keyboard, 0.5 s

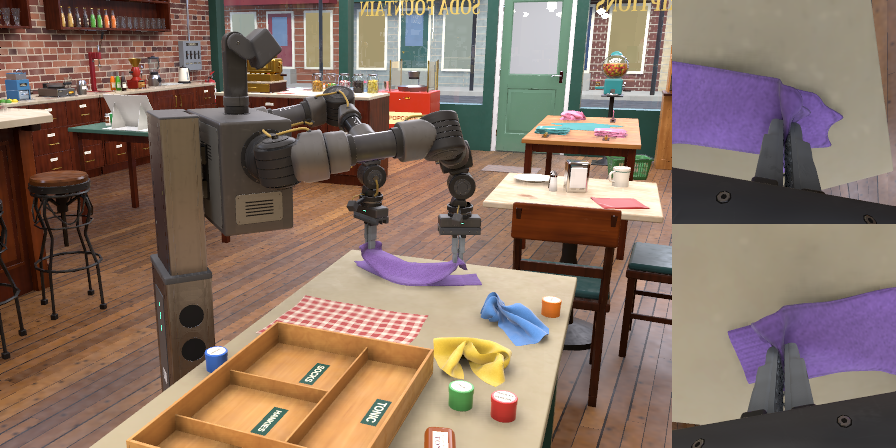R 335 580 1755, 0 100 0, -100 0 3, 4. L 100 581 1890, -1 100 0, -56 -1 83, 4. Base. Camera 657, 0 26 96, 100 0 0

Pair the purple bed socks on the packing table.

R> d8 f37 w19 x4 L> d8 f37 w18 x4
